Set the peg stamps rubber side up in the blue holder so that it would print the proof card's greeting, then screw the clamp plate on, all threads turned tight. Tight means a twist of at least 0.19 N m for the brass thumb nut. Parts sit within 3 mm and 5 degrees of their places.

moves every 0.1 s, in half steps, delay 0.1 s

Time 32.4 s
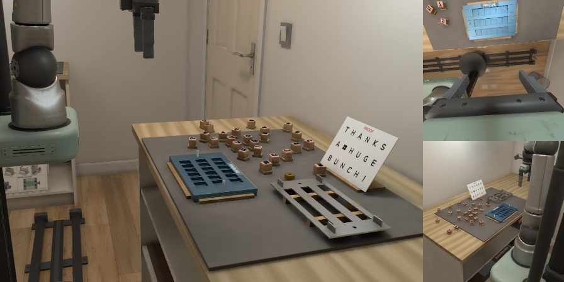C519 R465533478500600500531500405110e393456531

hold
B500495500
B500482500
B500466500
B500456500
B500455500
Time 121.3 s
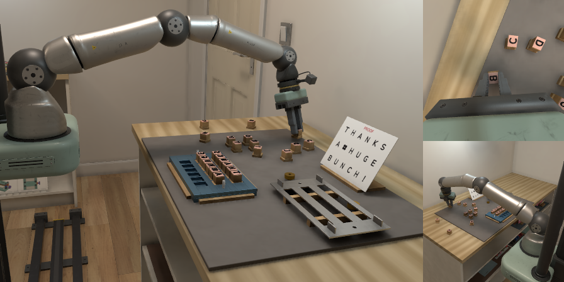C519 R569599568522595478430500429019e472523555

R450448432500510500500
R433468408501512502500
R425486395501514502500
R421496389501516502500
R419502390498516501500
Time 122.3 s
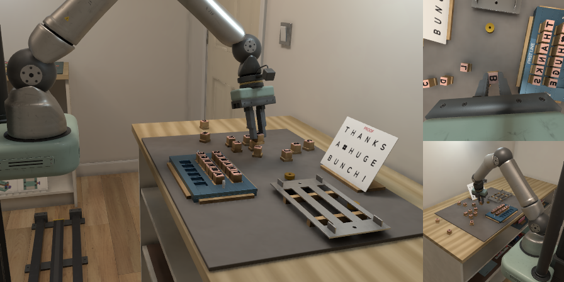C519 R530589515516595474414501449019e450480539

R420500392499514503500
R421500391499514503500e473470450
R421500391500516500500e473474450
R421500391500516500500e474478454
R429500401500514500500
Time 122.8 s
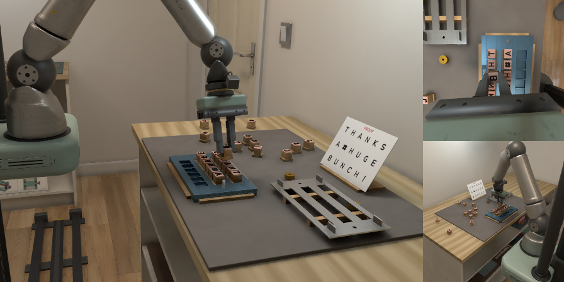C519 R508589485512595472408500462019e441471526

R443502418500512500500
R461510446
R478518472499504503500
R492524490
R499522496
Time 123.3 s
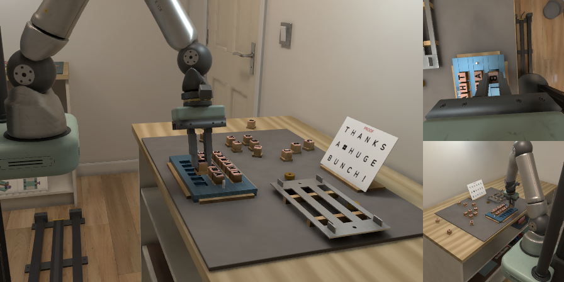C519 R497592469509595471405500469019e438469518

R500514500
hold
hold
hold
R500506500501500497500
R500514500
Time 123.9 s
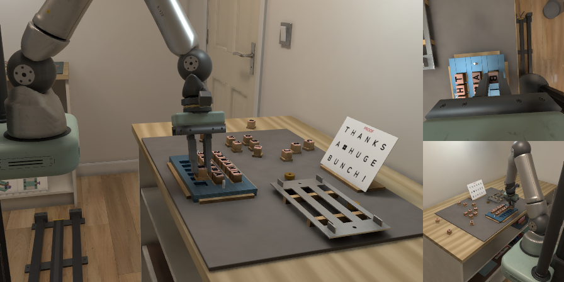C519 R497595469509595470405499469019e441471518

R500520500
R500522500
R498518501
R498510501
R498504501
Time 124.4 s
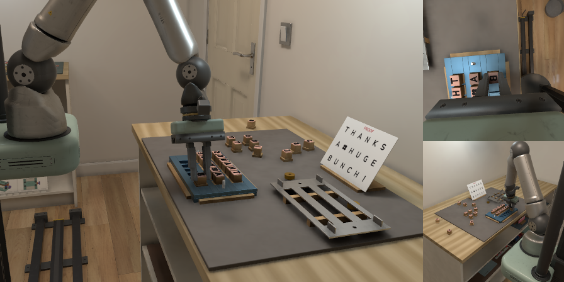C519 R496600469510595471405501469019e443473517

hold
hold
R498500501500502500512
hold
R500500500
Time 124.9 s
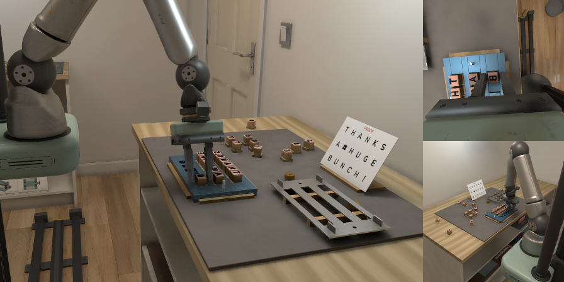C519 R496600469510595471405501470031e444473518

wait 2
R500488500
R500476500
R501462504502498499500
R500460513503494501500
R501470540503484501500
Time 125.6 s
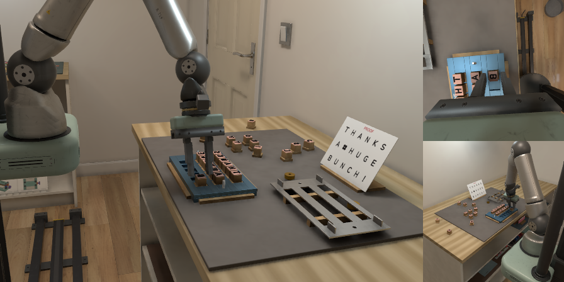C519 R496595469510595471405501469031e440471518

R501488573503472503503
R502498607506460504500
R503500628508452504500
R501500637508450506500
R500502637506448506500
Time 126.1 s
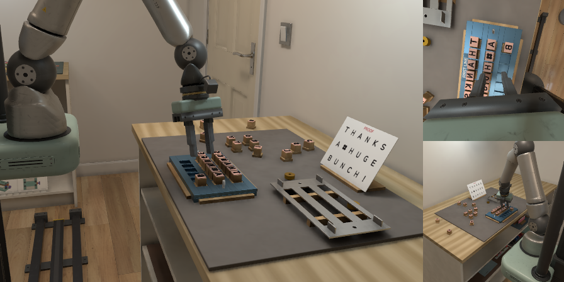C519 R497591488514596478415500447034e432466522

R501502637506448506500
R500502637507448508500
R499504635505450509500
R500506637505450509500
R500508637505448509500
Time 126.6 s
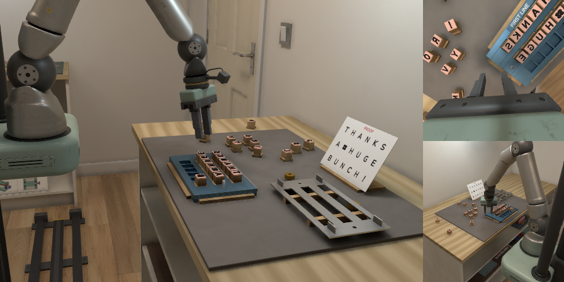C519 R497592529515599492455500411034e430465528

R499508635503448509500
R496508634501448510500
R497508636501448510500e535526530
R498508633501450508500e539532533
R500508631501450508500
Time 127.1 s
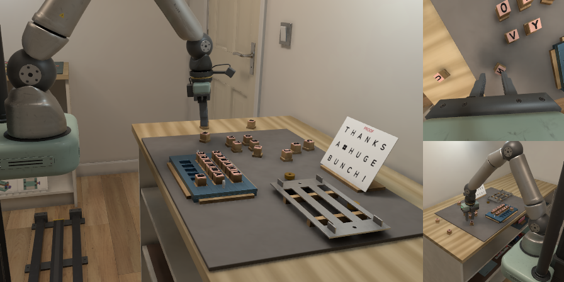C519 R496594567508600500503500400034e437470537

R498506625499452509500
R498504613498456507500
R498502581499468504500
R499502549499480503500
R501502521
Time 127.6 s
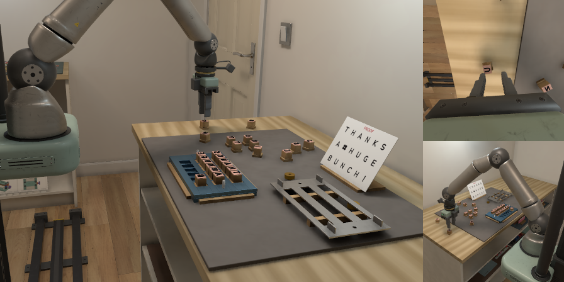C519 R496595598500600500543500410034e445480548

hold
hold
R500500500
R500502500
R500510500
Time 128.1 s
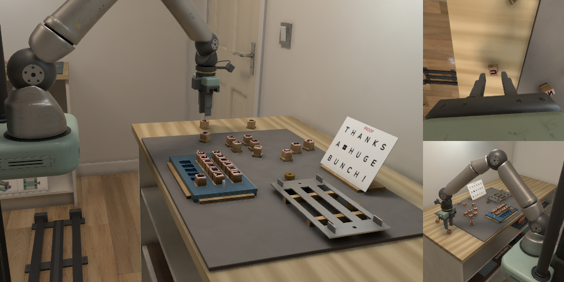C519 R496596601500600500546500411034e446481550

R500522500
R500534500
R500538500
R500532500
R500524500
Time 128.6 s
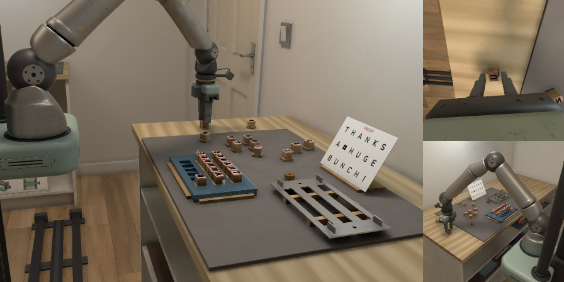C519 R496603601500600500546500411034e449484551

R499512498
R499504498503500501466
hold
R502500499500500500500
R501500502
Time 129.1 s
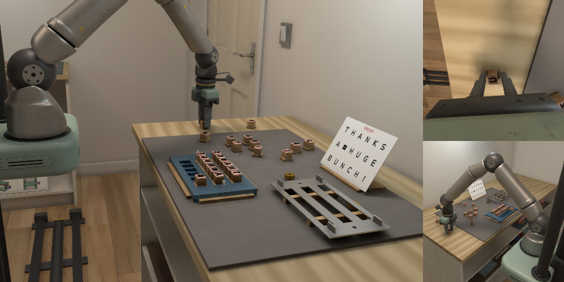C519 R496605601499600501546501411034e450486552

hold
hold
R500498500
R500488500
R499474496
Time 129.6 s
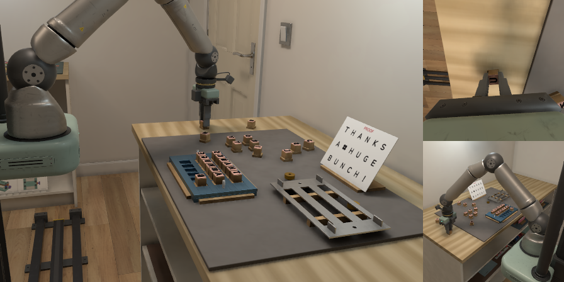C519 R496605601500600500546501411019e450486552

R499450477500508500500
R501432451500520500500
R499432416500534500500
R499444389500544500500
R498466374500550500500
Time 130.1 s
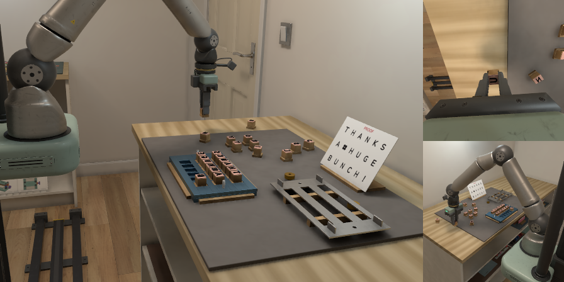C519 R496590587500600501529501404019e442476544

R500486367499554503500
R500498367499554503500
R499502365500554500500
R497504366500552500500
R499506365498552501500
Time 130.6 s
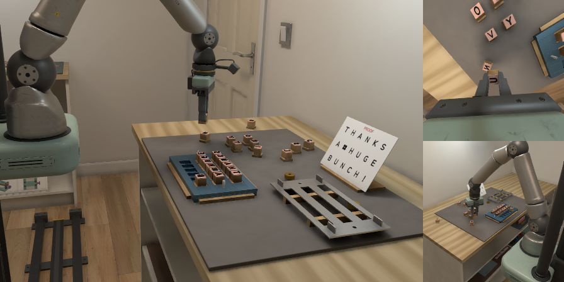C519 R495587554500600501483501401019e433467530

R500508367498554501500
R498510368500554500500
R500510367500554500500
R500510367500552500500
R500510367498552501500
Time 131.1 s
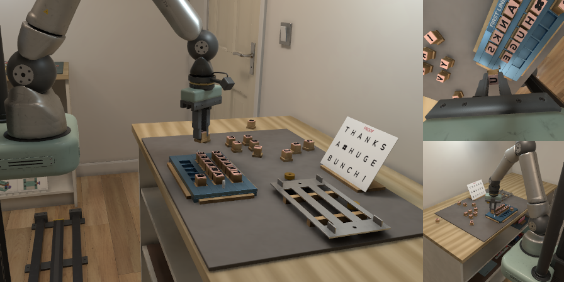C519 R495590514500600501433501426019e432466520

R498510368498552501500e514512455
R498508374500550500500
R500506386499546498500
R500504418497534499500
R501502451498520501500
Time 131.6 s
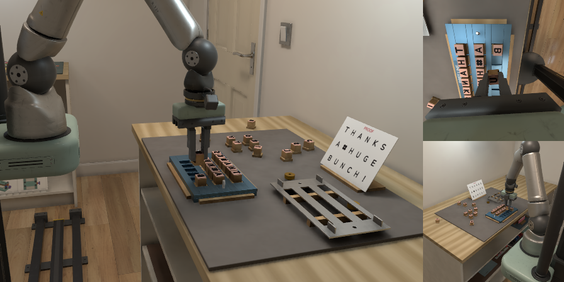C519 R494592480501600501407501463019e436469508

R499502477
R500500494500502500500
hold
hold
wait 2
R500508500
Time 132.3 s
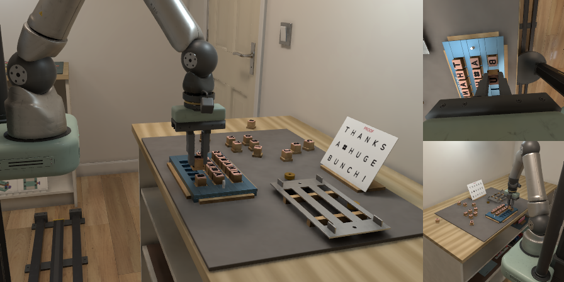C519 R494592476500600500405501469019e437470506

R502518499498502501500
R503526501
R501528502
R498526501
R500522500
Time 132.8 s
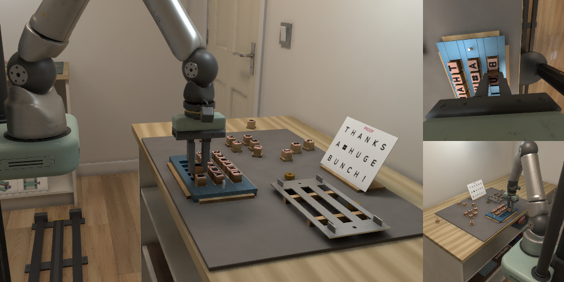C519 R494598476500600499405500470019e440472506

R500516500
R498510501
hold
hold
R498500501501500502512
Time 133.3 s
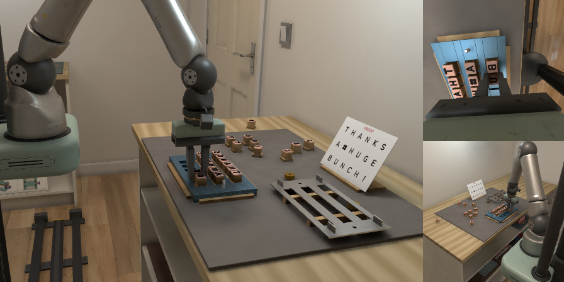C519 R494601476500600499405500470019e442473505

hold
hold
hold
R502498499
R502488499
R500474500
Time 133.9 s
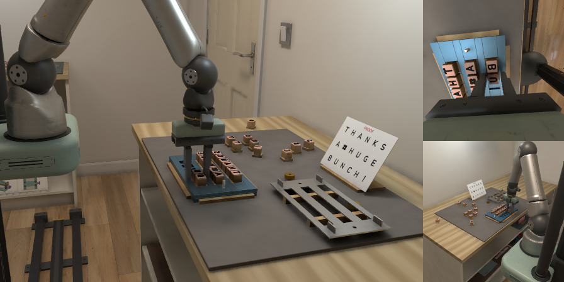C519 R494601476500600500405499470031e442474505

R500462500
R499458503
R501470521500494500500
R503486546500488500503
R504496581500482500500
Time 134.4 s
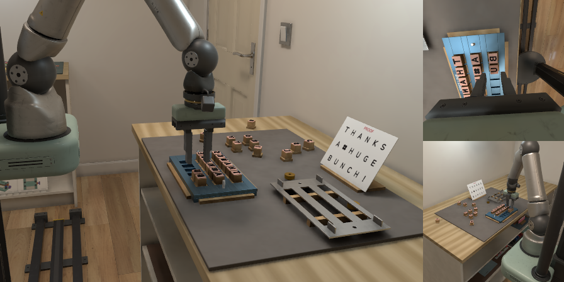C519 R494592479500600500406500467032e437470507

R503500611500476500500
R504502632500472500500
R503502636500470500500
R504502638502468499500
R504504638502468499500
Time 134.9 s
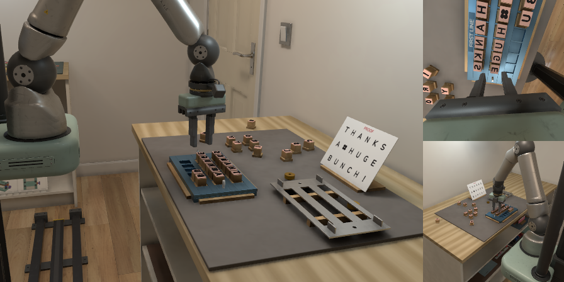C519 R495592512500600499417500445034e434467519

R506504637500468500500
R506506637500470500500
R504506632502472499500
R504504619502474499500
R503502585500480500500e513512525
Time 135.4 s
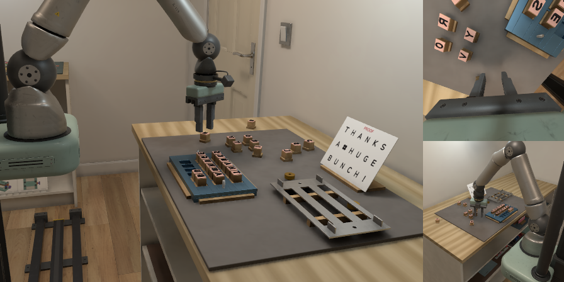C519 R497593549501600500436500423034e435469532

R501502554501486502500
R502500525
hold
hold
hold
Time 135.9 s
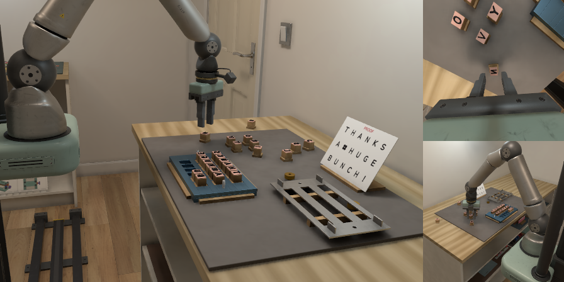C519 R497593559500600500443500418034e437471536

R500512500
R500524500
R499534498
R499538498
R500534500
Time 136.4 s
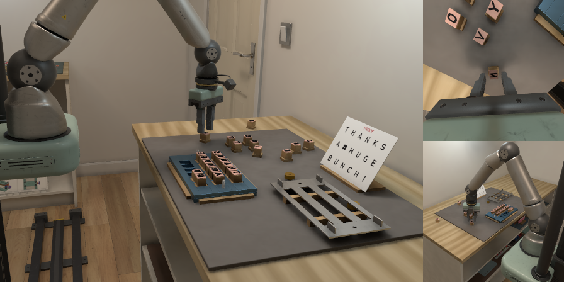C519 R497599559500600500442500418034e440473537

R500524500
R500512500
R500504500499500498466
hold
R500498500500500500500
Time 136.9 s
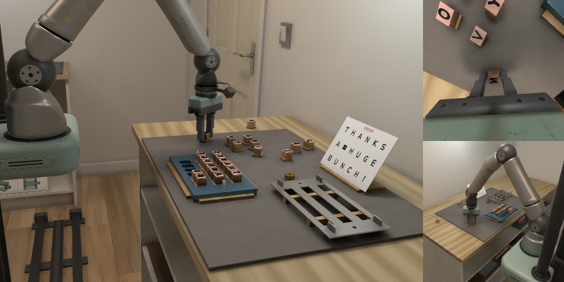C519 R497604559500600500443500418021e443475538

hold
R502498499
R499490498
R501476496500502500500
R497454480500506500500
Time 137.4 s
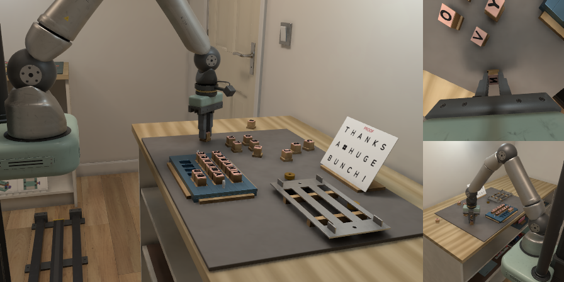C519 R497602559500600500442500418019e442475538

R498438456500510500500
R495440423500518500500
R493454397500524500500
R492474380501528502500
R492490374501530502500
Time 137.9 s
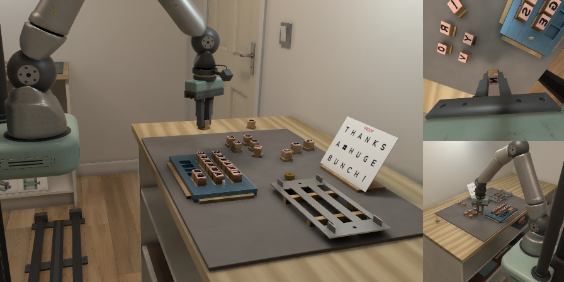C519 R496588540501600500430501428019e432467530

R493502372498532501500
R493508372498532501500
R493514372500532500500
R493518372500530500500
R492516380500528500500
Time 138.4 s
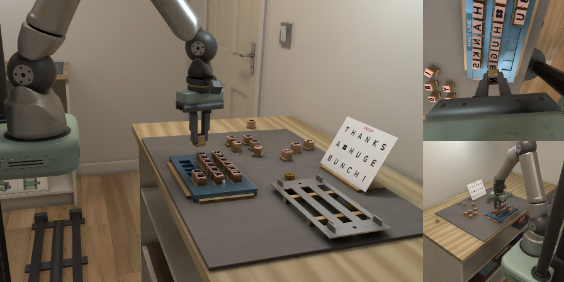C519 R494590504500600501412500453019e432466518

R494514394498526501500
R495510423497520499500
R497506454499512498500
R499502479
R500500494
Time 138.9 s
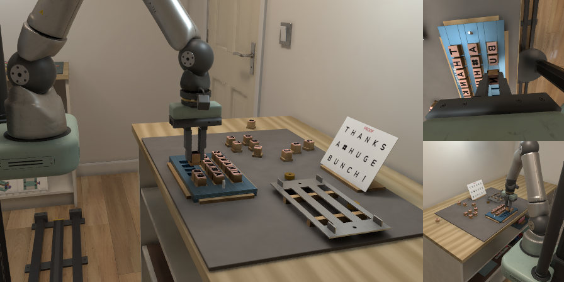C519 R492593483501600500405501469019e435468510

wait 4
R501500502
hold
hold
hold
R501508502498500501500
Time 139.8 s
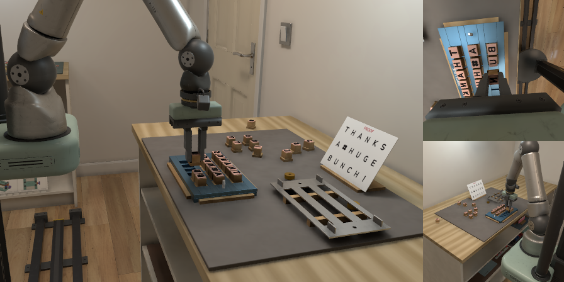C519 R492593483501600500405501469019e435468510

R499516503
R498524501
R499528498
R500526500
R501522502
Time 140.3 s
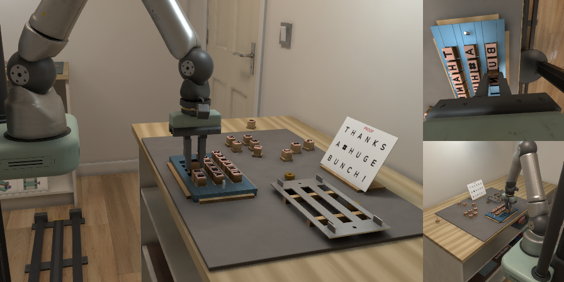C519 R492598483500600499405500469019e439470509

R498516501
R498512501
hold
R498504501
hold
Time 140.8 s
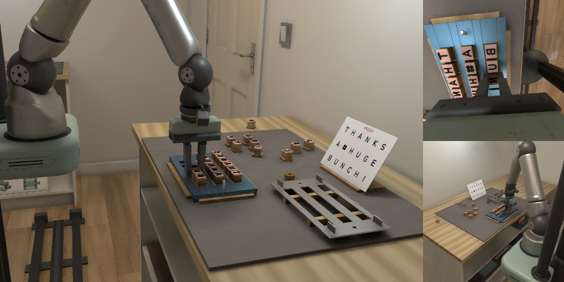C519 R492601483500600499405500469019e441472509

hold
R498500501500500500512
hold
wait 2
R502498499
R502488499
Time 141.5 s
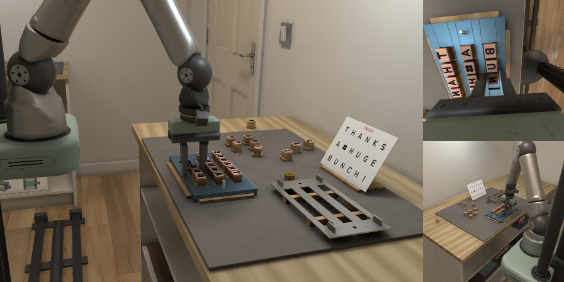C519 R492601483501600499405500469031e441472509

R500476500
R500464500
R503458503
R514466510498498501500
R527484523496498499503
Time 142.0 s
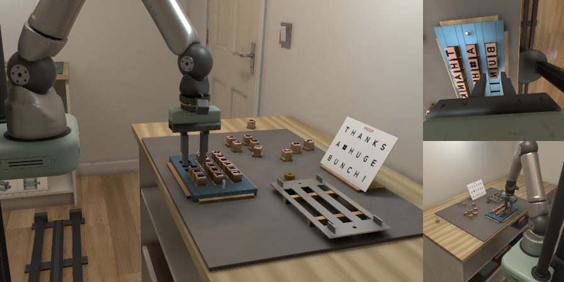C519 R492594483501600499405500469031e436469510

R552496542493496498500
R577500559491492497500e534518531
R594500574488490496500
R600500578488490496500
R601500582487490494500
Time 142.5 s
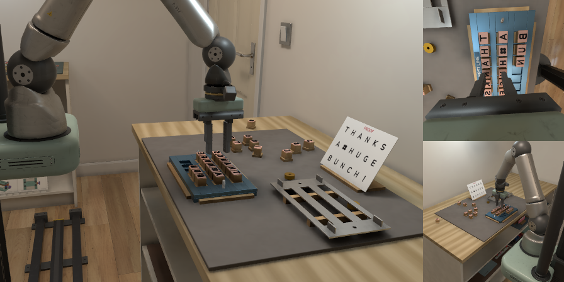C519 R508592496503600492407500464034e442472518

R603502580487490494500
R601502580487490494500
R603502581489490493500
R603502581489490493500
R603504580489490491500
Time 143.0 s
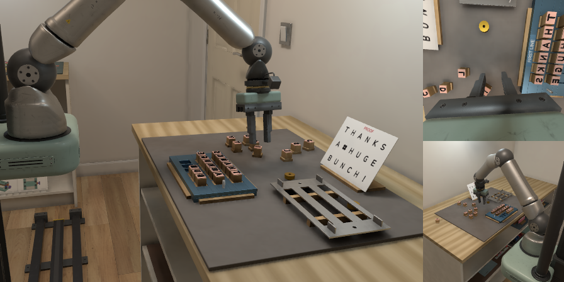C519 R537592518509598481411499455034e456485534

R603504580487490492500
R601502580489490491500
R598502577489492493500
R588502568491492492500
R565502548494494494500
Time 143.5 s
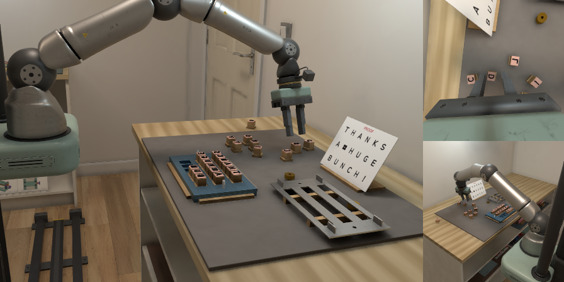C519 R562592538516595472414499448034e469509546

R539498529496496495500
R519498513
R507500502
hold
hold
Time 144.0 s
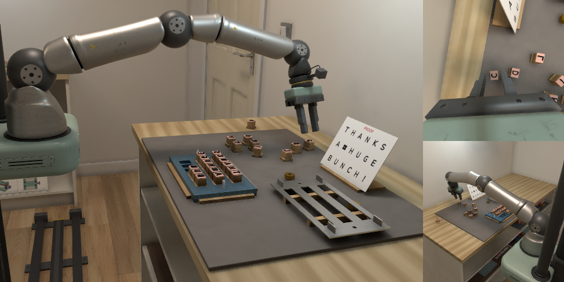C519 R574593547520593469416500445034e474523549

hold
hold
R500510500497500499500
R500522500495500497500
R500534500
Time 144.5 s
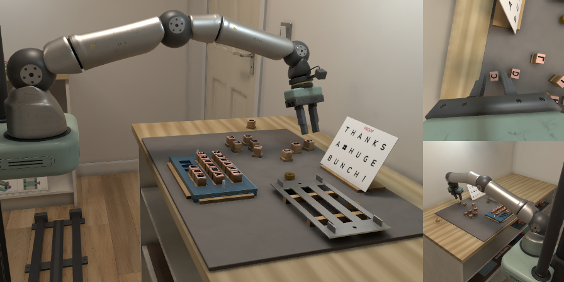C519 R574594547521592468416500445034e474523549

R500536500497500499500
R499532498
R500524500
R500512500
R501504502500500500466
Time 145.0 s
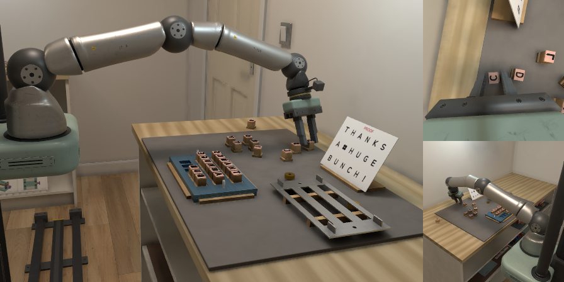C519 R574602547522591466416500445034e475527550

hold
R500500500
hold
R500498500
R500488500
R497472497500496500500
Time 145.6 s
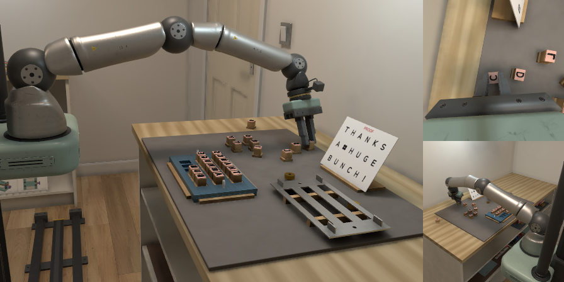C519 R574602547522591466416499445019e475527550

R482448485500480500500
R466432473500462500500
R447440463500446500500
R438462453500436500500
R430478450501426502500
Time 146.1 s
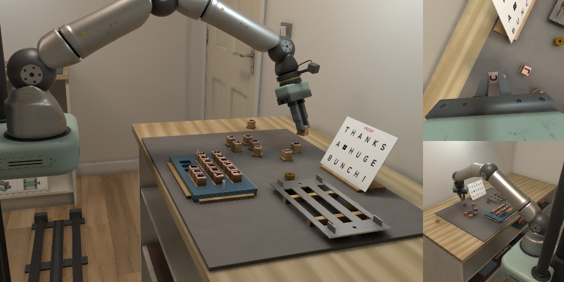C519 R566588541532591475439500421019e466503547

R420490444501418502500e445402388
R415500442501416502500e447422366
R419500447501418502500e452446364
R425502451501422502500e457466377
R427502451501426502500e458478387
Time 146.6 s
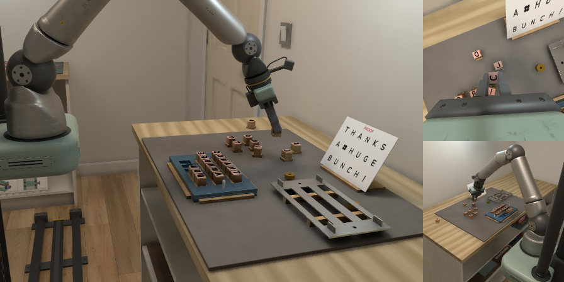C519 R546586527541591501503500400019e450478518

R424502450501426502500e457488392
R421502448501424502500e456496393
R416504446501420502500e454508387
R408502440503414501500e450518384
R400502434503406501500
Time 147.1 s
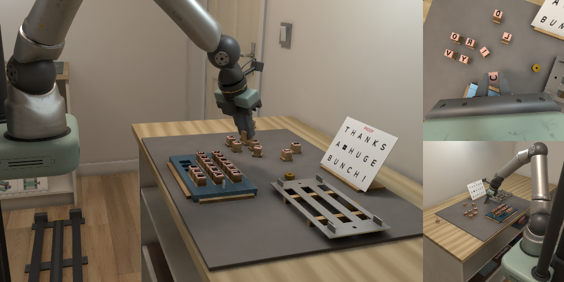C519 R522586512528592529574498433019e437475489

R394502428501400502500
R394502428501402504500
R401502430501410504500
R419506441501426504500
R447514463501452504500
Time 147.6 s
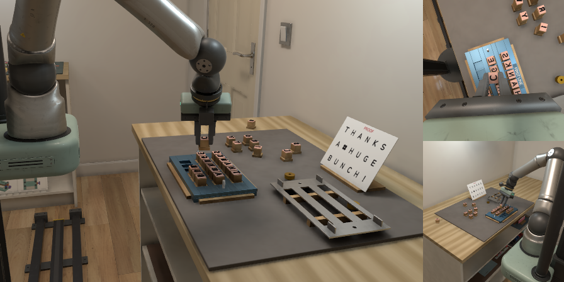C519 R495586494496592540599498514019e424480466

R474522479501474502500
R489526491
R497522497
R500512500
hold
